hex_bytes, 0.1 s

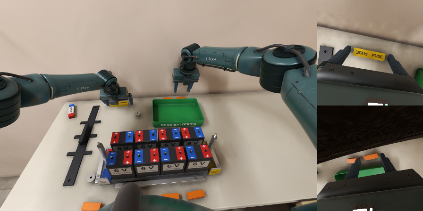R 118 417 583, -3 97 23, 100 1 7, 57. L -196 467 539, -2 90 44, 100 -1 6, 108. Base. Head -10 42. Camera 485, 0 67 74, 100 0 0

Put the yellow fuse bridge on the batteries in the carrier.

8008008008008008007B780080080080280780560C800800800800800
